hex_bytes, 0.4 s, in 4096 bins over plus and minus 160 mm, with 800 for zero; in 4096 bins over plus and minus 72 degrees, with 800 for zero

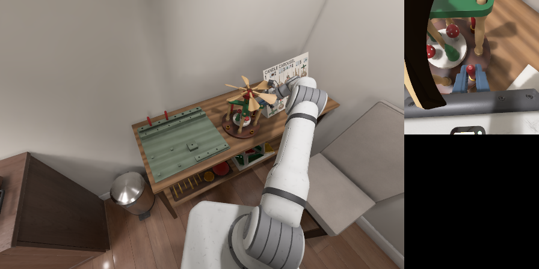R 329 668 728, -63 77 11, 17 0 99, 13. Camera 776, 0 79 61, 100 0 0

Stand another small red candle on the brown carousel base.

7CC8048407FF7F27FEECB
